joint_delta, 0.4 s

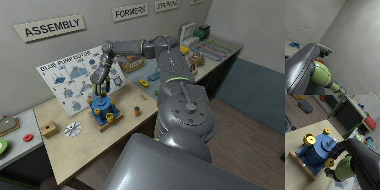R joints 91 71 -104 71 137 -78 -95, 443 -417 962, 1 8 -100, 9 99 8, 32, tips 16 24 124, 23 70 125, 6 70 125, -10 40 66, -21 39 60. L joints 13 110 27 136 44 -72 150, 434 335 1411, 95 -26 -16, -30 -91 -29, 96, tips 15 12 123, 21 -106 124, 4 -106 125, -13 -107 122, -28 -104 102. Torso joints 452. Base. Head -65 45. Camera 56 -74 1423, 30 -64 -71, -91 -43 0

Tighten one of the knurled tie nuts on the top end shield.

R498499501496502496495496t499506500i501495500m500494500r500500500l500500500 B500500500
